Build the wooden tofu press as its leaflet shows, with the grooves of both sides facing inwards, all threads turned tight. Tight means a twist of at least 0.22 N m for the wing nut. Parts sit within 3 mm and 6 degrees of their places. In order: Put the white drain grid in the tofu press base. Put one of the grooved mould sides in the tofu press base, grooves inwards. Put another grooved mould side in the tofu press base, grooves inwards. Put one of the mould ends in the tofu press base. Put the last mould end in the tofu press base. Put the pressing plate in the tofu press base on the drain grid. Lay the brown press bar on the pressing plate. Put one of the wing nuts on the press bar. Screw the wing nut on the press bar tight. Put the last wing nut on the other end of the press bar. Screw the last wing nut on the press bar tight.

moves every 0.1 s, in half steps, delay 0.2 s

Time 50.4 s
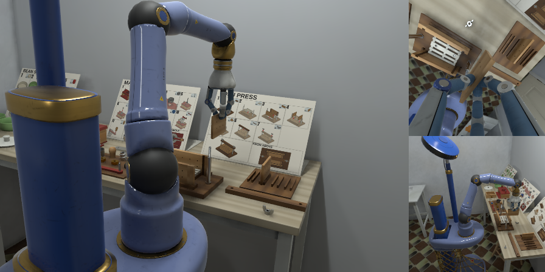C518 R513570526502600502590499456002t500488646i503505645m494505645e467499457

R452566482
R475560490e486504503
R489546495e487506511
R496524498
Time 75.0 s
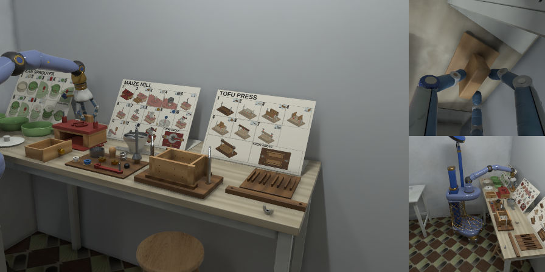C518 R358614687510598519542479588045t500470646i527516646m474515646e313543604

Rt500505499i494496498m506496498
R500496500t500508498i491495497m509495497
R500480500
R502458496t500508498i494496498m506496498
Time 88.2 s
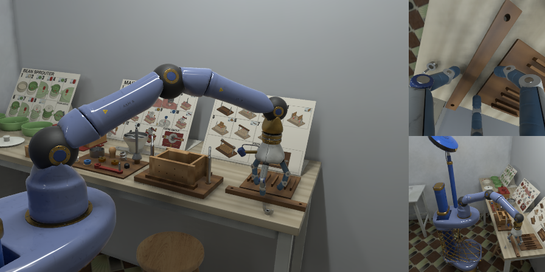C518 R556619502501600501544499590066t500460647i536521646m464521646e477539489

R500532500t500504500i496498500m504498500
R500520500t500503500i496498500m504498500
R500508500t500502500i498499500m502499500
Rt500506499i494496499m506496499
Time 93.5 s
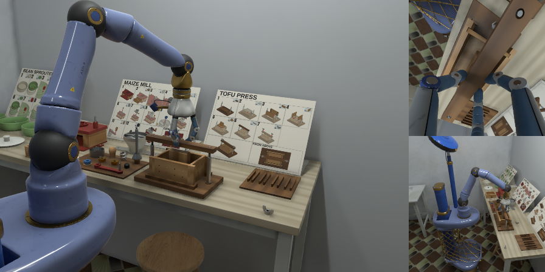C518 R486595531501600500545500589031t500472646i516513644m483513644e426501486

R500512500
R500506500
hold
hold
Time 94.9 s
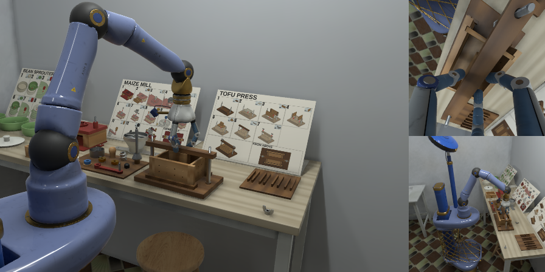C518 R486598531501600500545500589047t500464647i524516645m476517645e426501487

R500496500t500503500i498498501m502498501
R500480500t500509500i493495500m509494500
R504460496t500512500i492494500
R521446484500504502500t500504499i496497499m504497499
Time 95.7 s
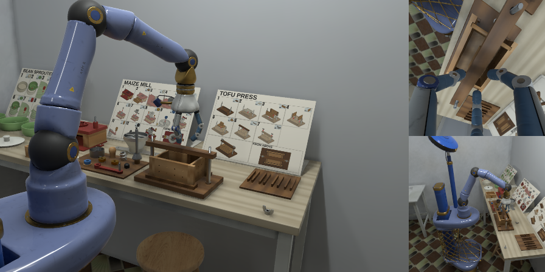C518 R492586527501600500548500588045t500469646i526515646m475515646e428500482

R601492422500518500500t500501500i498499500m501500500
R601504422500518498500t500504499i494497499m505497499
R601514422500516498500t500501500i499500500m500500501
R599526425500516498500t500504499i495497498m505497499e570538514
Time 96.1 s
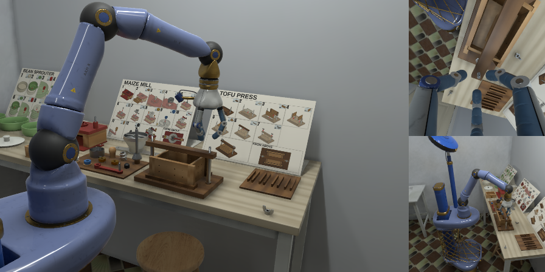C518 R512582511500600500558500581039t500472646i523513646m477513646e439503483

R599536425500516498500t500498501i504502501m496502501e575544511
R596546427500516498500m497502501e579548503
R592556429502516498500e580552495
R584570436502514498500
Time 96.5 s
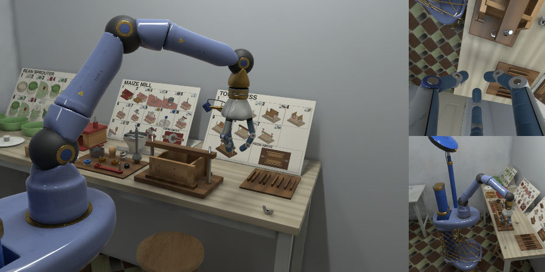C518 R533588495501600500567500574034t500474646i521512645m479512646e455513485

R575582443500512498500
R558594456500510496500
R539596468500508496500
R521580484
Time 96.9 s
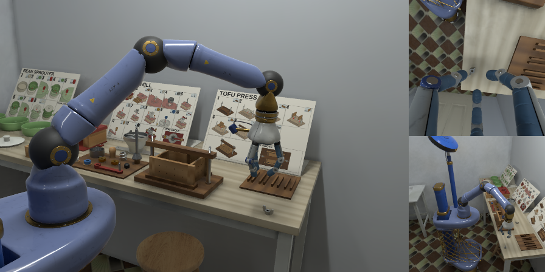C518 R550603482500600500574500567039t500472646i524514646m476514647e471525483

R508556495
R502528500
R500510500
hold
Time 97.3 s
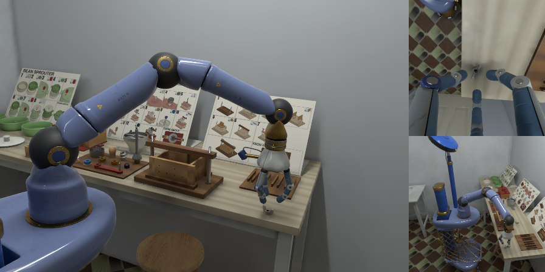C518 R554618478501600500576499565039t500472646i524514646m476514647e476531483

hold
hold
hold
R498512500t500501500i499500500m501499500
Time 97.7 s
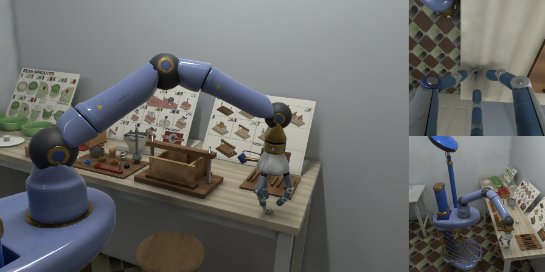C518 R554619478502600500576499566039t500472646i524514646m476514647e476531483

R498526500t500503499i496498499m505497498
R498532500t500502500i499499500m502499500
R498530498t500501500i499499500m502499500
R500524498t500505499i494496498m506497498
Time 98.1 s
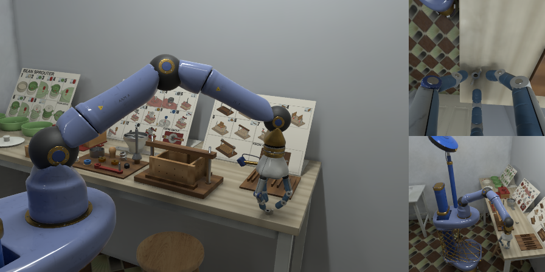C518 R554623478502600500576499566034t500474646i522513646m479512646e476532483

R500516500t500499500i500500501m500500501
R500508500t500504499i495497499m504497499
Rt500499501i502501501m497501501
Rt500503500i497498499m503498499
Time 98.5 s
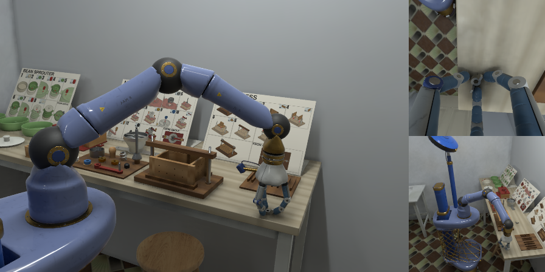C518 R554627478502600500576499566030t500476646i520511646m481511646e477534483

Rt500499501i502501501m498502501
Rt500501501i499500501m501500501
Rt500504501i498499501m502499501
Rt500505500i496498500m504498500
Rt500506500i496497500m504497500
Rt500506500i496498500m504497500
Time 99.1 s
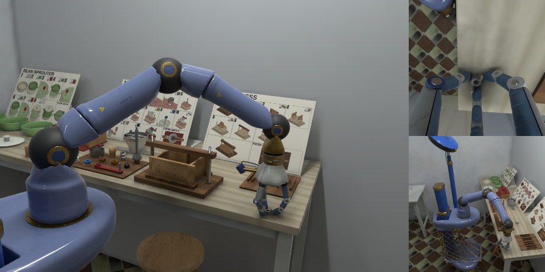C518 R554627478502600500576499566025t500479647i518510647m482510647e477534483

Rt500505500i496498500m504497500
Rt500501500i495497500m505497500
Rt500500499m500500499
Rt500502499i499499499m502499499
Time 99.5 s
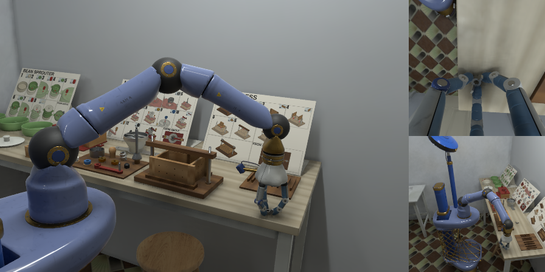C518 R553627478502600500576499566017t500484648i514509647m486508647e477534483

Rt500507497i496497497m506496497
Rt500510496i492495495m510493495
Ri493495496
R500496500m508494496
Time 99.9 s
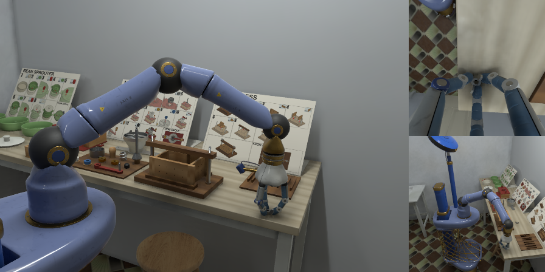C518 R554627478502600500576499566014t500484647i512508647m487508647e477534483

R500480500i493495496
R498458502502498500500
R489430511502490500500e476468502
R476412522500480502500
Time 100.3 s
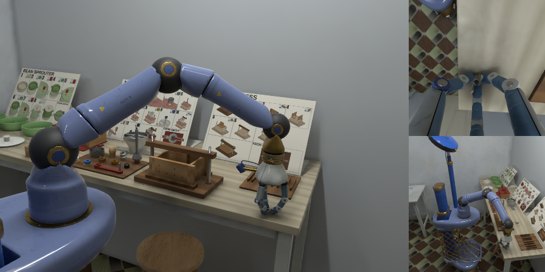C518 R554624478502600500575499566013t500485647i512508646m488508647e476532483

R459402538498466500500t500509496i492494496m509493495
R446404547500454500500t500510496i491494495m510492494
R435412556500446502500i490493495m511492494
R427422563498440502500
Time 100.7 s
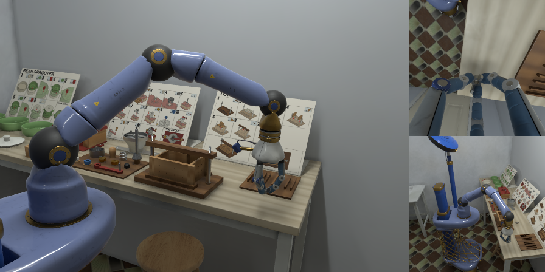C518 R549608483502600500566499575013t500485647i512508646m488508647e469524484

R422432569498434502500
R418440574500430502500
R415450576500426502500
R413460576500426502500
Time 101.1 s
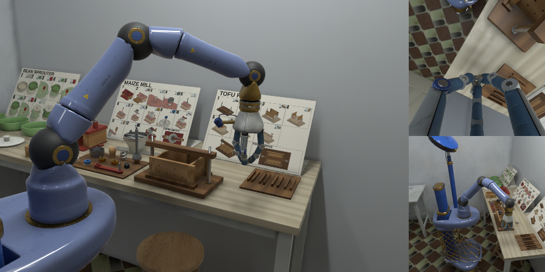C518 R532590497502600501523499597013t500485647i511507646m488508647e452509482

R420476570500432502500
R433492558500444502500
R454508540500462500500m510491494
R472518523500478500500
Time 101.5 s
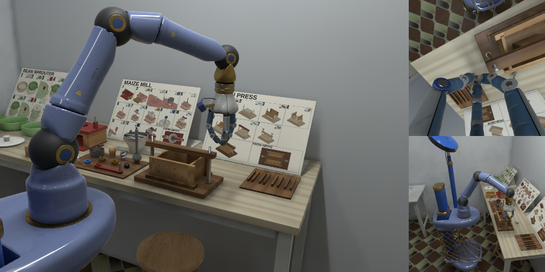C518 R515583512502600501473499596013t500485647i511507646m488508647e441503480

R489514509500490502500
hold
hold
hold
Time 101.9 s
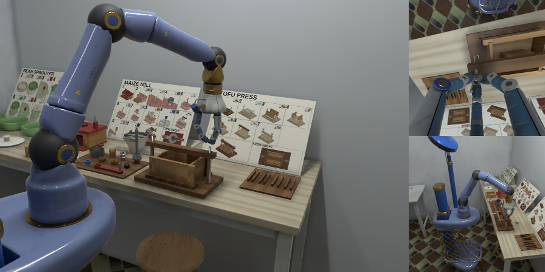C518 R510586517501600501459499591013t500485647i511507646m488507647e440502480

R500506498
R500514496t500511495i492493495
R500514496
R500508498e497502508
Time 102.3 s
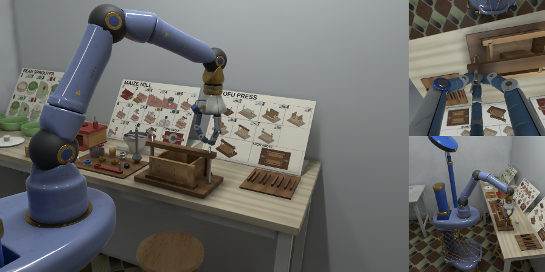C518 R510588516501600501459499591013t500485647i511507646m488507647e440503480

R500506500
R500506502
R500506500
R500504500
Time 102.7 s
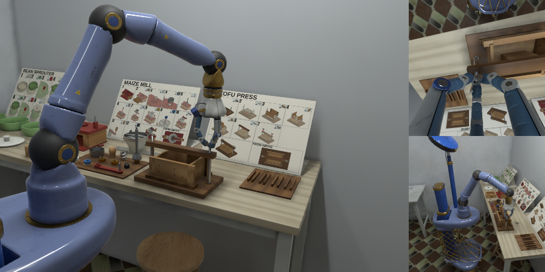C518 R510589516501600501459499591013t500485647i511507646m488507647e440503482

R500502500
R500500500500500498500
hold
hold
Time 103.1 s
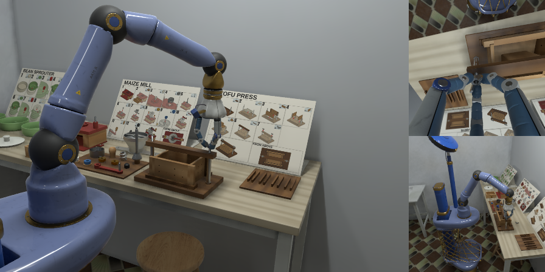C518 R510590516501600501459499591013t500485647i511507646m488507647e440503482

R500504500
R500510500
R500512500
R500510500
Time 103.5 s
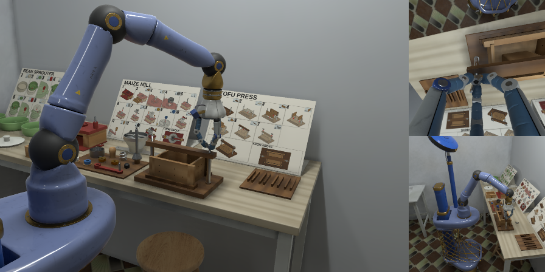C518 R510591516502600501459500591013t500485647i511507646m488507647e440503482

R500508498
R500506498
R500504500
hold
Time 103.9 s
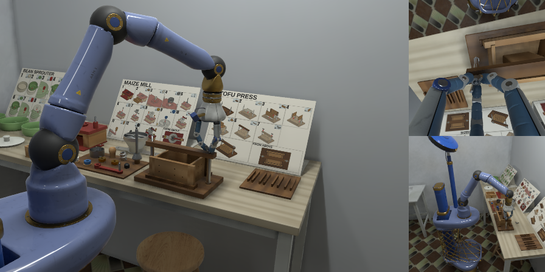C518 R510593516501600501459500591013t500485647i511507646m488507647e440503482

R502504500
Ri492492495m509491494
R500502500
hold
Rt500509496i494494496m507493496
Rt500503499i498498499m502498499
R502500500t500499500i501500500m499500500
Rt500499500i501501500m499501500
Rt500498500i502501500m498501500
Rt500498500i502501500m498501500
R500500500t500495500i505502500m495502500
R498498500t500491499i510505500m491505500
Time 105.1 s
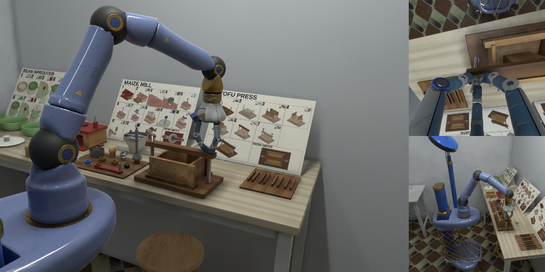C518 R510593516502600501459500591017t500483648i513508647m487508647e441503482

R496496502t500487499i513507500m487507500
R493494507t500484499i515509500m485509500
R489492513t500483500i516509500m484509500
R486492517t500483500i516509500m484509500
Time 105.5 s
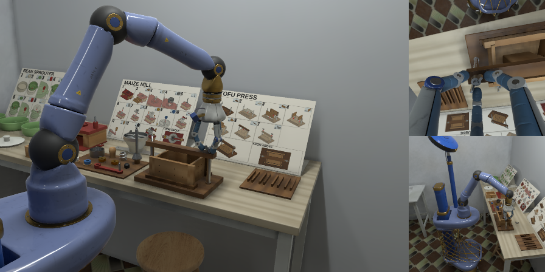C518 R510592517502600501459500591041t500471647i524514647m476514647e440503482

R482492520t500483500i516509500m483509500
R480494522t500487500i512507500m488507500
R480496522
R482498520
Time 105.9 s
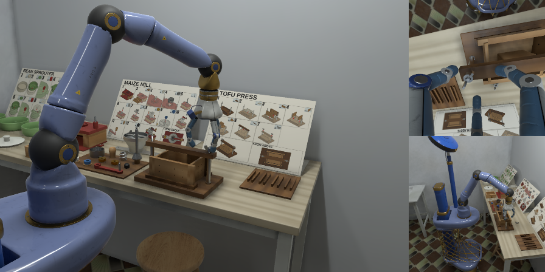C518 R507591520502600501459500591084t500449647i543525647m457525647e438503482

R485500515
R491500509
hold
hold
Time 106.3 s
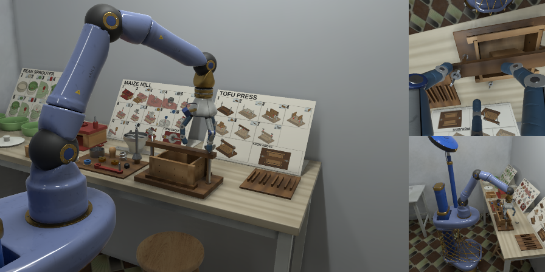C518 R503591524502600501459500591094t500445647i548528647m453527647e437502483

hold
R487498509
R478498520
R481500532
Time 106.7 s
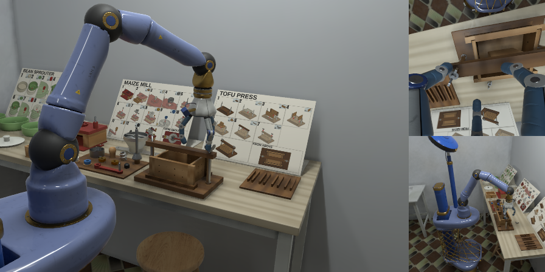C518 R502591525501600501459499591094t500445647i548528647m453528647e436502483

R495500537
R511500537t500504500
R525500530
R534502517t500505500
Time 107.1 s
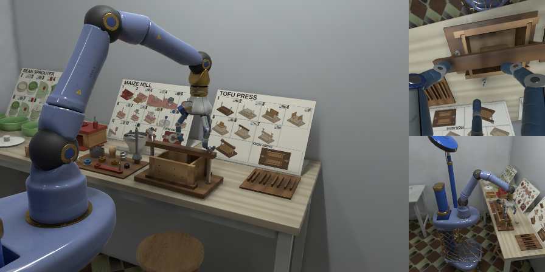C518 R501590532501600501459500591096t500442647i548528647m453528647e437504486

R538502502
R537500485500498500500
R529500471
R515500462t500497500
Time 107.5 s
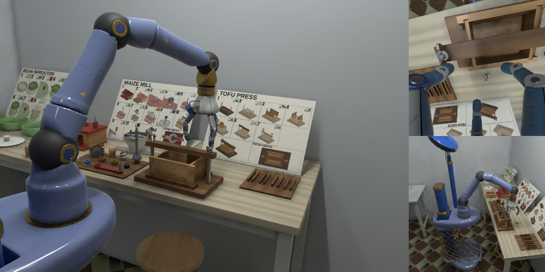C518 R508591533501600501459500591092t500448647i548528647m453528647e442507489

R499500462t500496500
R483500465t500494500
R471500473t500494500
R463498487t500494500
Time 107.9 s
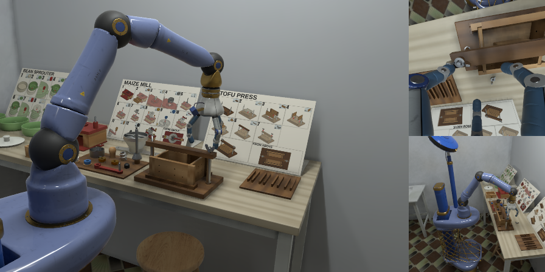C518 R508591526501600501458500591092t500448647i548528647m453528647e441505485

R460498504
R466500519
R477500530t500502500
R492500539t500504500
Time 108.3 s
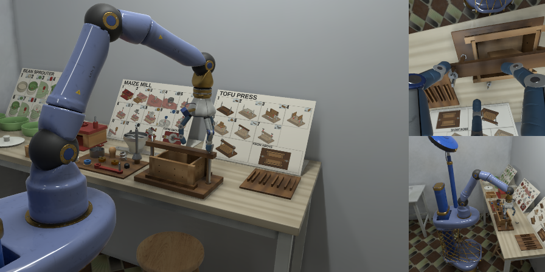C518 R501591525501600501458500591098t500440646i548528647m453528647e436502482

R506500540t500505500
R521500532t500506500
R534500521t500506500
R539500504t500505500
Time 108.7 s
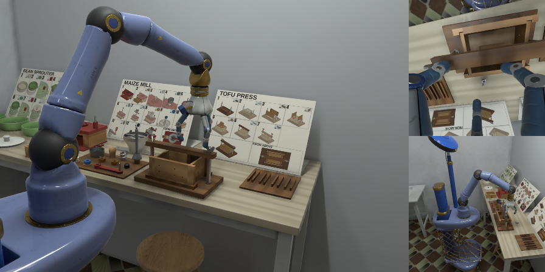C518 R501591533501600501459500591096t500442646i548528647m453528647e438505487

R539500490
R530500475
R519502466t500498500
R502502462t500496501
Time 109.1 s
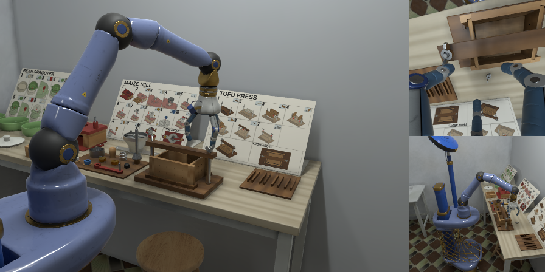C518 R509591532501600501459500591092t500449646i548528647m453528647e442507488

R489500463e482484484
R475500470t500494500
R464500483t500495500
R462500498t500496500
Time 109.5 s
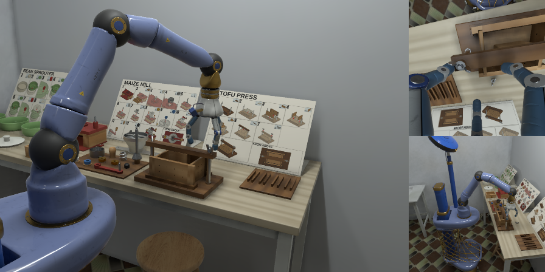C518 R507591525501600501458500591093t500446647i548528647m453528647e440504485

R463498513t500498500
R473500529
R485500538t500502500
R503500538t500504500
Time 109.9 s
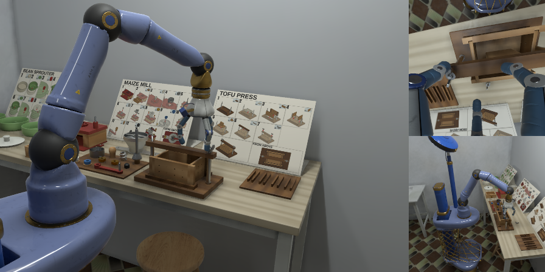C518 R500591527501600501458500591098t500440647i548528647m453528647e436502483

R517500535t500506500
R530500525t500507500
R538500515
R540500494t500504500
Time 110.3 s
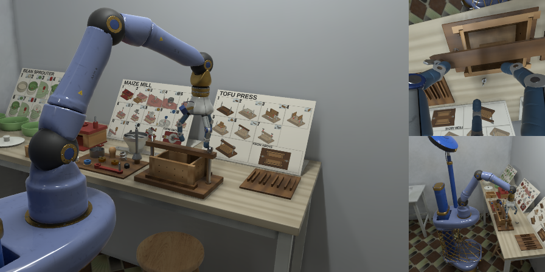C518 R503591533501600500459500591095t500444647i548528647m453528647e439506488

R534500479
R521500468t500498500
R509500463
R492500461t500494500
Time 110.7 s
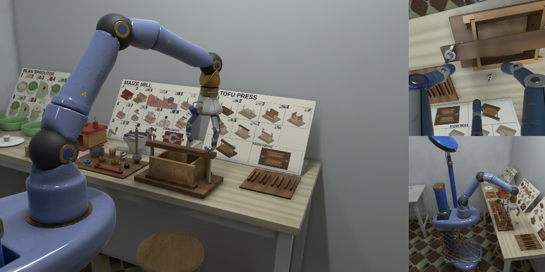C518 R509591530501600501459500591091t500450646i548528647m453528647e442507488

R479500466t500493500
R466500479t500493500
R461500494
R463500511
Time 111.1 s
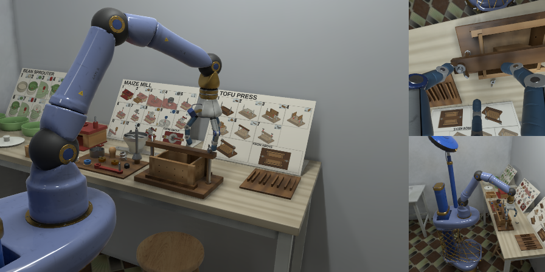C518 R506591524502600501458500591095t500444647i548528647m453528647e439503484

R470500525
R483500536
R498500538t500503500
R513500535t500505500
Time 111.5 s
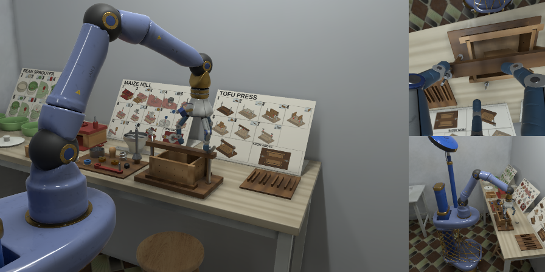C518 R500591528501600501458500591098t500439646i548528647m453528647e436503484

R527500528t500506500
R536500517t500507500
R540500502t500505500
R537500485
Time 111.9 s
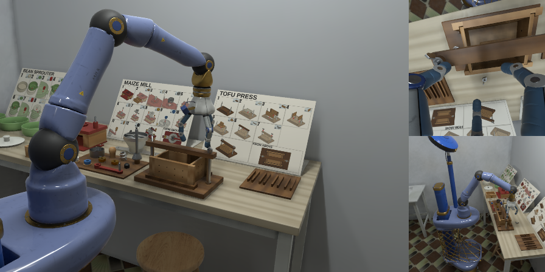C518 R504591534501600500459500591094t500445646i548528647m453528647e440506488

R527500469
R511500463t500497501
R497500464t500495501
R494500476
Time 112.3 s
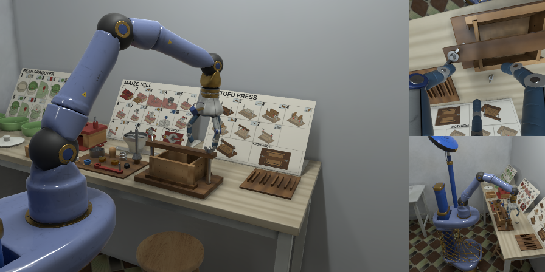C518 R509591529501600501459500591091t500450646i548528647m453528647e443507487

Rt500494500
Rt500494500
hold
Rt500501500i498499500m502499500
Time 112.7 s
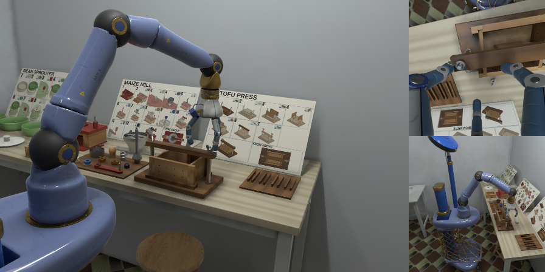C518 R509592526501600501458500591094t500445647i548528647m453528647e442505485

R499500492500490500500t500508500i493496500m507496500
R501502488500478500500t500511500i490494500m510494500
R503502486500472500500t500510500i490494500m510494500e500498496
R505502486500470500500t500511500i490494500m510494500
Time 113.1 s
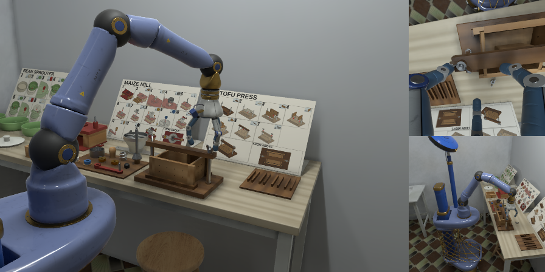C518 R509592525501600501452500587081t500451647i542524647m458524647e442505485

R505502486500472500500t500512500i489494500m511494500
R505502484500472500500t500513500i489494500m511494500
R503502486500474500500t500513499i489494499m511493499
R503500488500478500500t500514500i489493500m511493500
